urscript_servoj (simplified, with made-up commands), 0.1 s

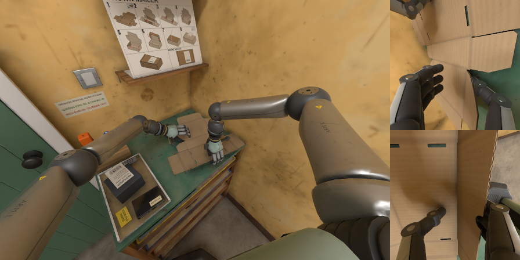R joints 98 37 -117 93 -69 7 -49, 548 -245 860, -3 -1 -100, -97 -23 3, 37, tips 0 -27 143, 23 28 147, 0 28 146, -23 28 146. L joints 76 5 -88 41 -40 23 34, 727 -124 898, 19 -75 -63, 20 66 -73, 50, tips 0 36 145, 23 -31 147, 0 -31 146, -23 -31 147. Torso joints 732. Base. Head -16 41. Camera 135 -22 1467, 72 -21 -66, -28 -96 0
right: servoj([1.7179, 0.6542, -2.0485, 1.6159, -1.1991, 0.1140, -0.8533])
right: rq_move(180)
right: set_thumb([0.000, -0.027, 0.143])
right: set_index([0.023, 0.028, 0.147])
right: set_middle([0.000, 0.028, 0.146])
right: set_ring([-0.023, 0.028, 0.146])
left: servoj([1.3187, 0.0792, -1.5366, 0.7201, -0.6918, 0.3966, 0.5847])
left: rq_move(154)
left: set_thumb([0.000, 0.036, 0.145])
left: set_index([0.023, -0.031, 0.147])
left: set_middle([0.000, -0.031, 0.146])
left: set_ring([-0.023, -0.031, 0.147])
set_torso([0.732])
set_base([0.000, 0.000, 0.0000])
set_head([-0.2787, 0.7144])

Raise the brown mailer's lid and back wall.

right: servoj([1.7011, 0.6407, -2.0591, 1.5923, -1.2009, 0.1269, -0.8631])
right: rq_move(171)
right: set_thumb([0.000, -0.031, 0.145])
left: servoj([1.3415, 0.1428, -1.5467, 0.8779, -0.6647, 0.3389, 0.4996])
left: rq_move(184)
left: set_thumb([0.000, 0.030, 0.144])
set_base([0.000, 0.000, -0.0003])
